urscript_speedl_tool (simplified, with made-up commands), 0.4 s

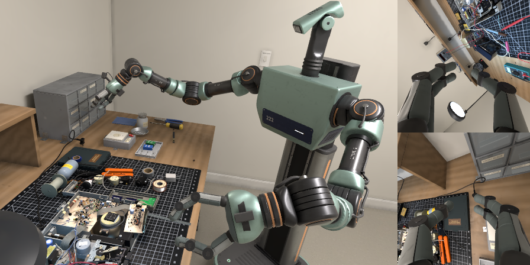R -410 455 1177, -65 73 -21, 11 36 93, 37, tips 0 -28 146, 12 27 147, -12 27 147. L 5 371 386, -94 35 0, 27 74 -62, 28, tips 0 23 145, 12 -22 146, -12 -22 146. Camera 668, 4 42 91, 99 -10 0

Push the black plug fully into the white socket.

right: speedl(in_tool([-0.021, 0.033, 0.090, -0.09, 0.07, -0.31]), a=5)
right: rq_move(178)
right: set_thumb([0.000, 0.000, 0.000])
right: set_index([0.000, 0.000, 0.000])
right: set_middle([0.000, 0.000, 0.000])
left: speedl(in_tool([0.208, 0.002, 0.184, -0.31, 0.45, -0.85]), a=5)
left: rq_move(199)
left: set_thumb([0.000, 0.000, 0.000])
left: set_index([0.000, 0.000, 0.000])
left: set_middle([0.000, 0.000, 0.000])
